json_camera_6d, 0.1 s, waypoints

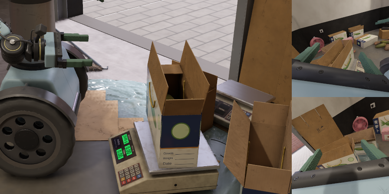R -176 -139 1432, 97 -1 23, 18 67 -72, 110. L -124 -409 1866, 55 46 -70, -78 58 -23, 110. Camera 1109, 3 -89 -46
{"right": {"position": [-0.176, -0.139, 1.432], "rotation": [0.149, -0.741, -0.654, 0.179, 0.671, -0.719], "gripper": 0.110}, "left": {"position": [-0.124, -0.409, 1.866], "rotation": [-0.297, -0.674, -0.677, -0.780, 0.580, -0.234], "gripper": 0.110}}

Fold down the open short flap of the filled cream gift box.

{"right": {"position": [-0.176, -0.108, 1.449], "rotation": [0.149, -0.741, -0.655, 0.179, 0.672, -0.719], "gripper": 0.110}, "left": {"position": [-0.125, -0.378, 1.882], "rotation": [-0.297, -0.674, -0.676, -0.781, 0.579, -0.235], "gripper": 0.110}}
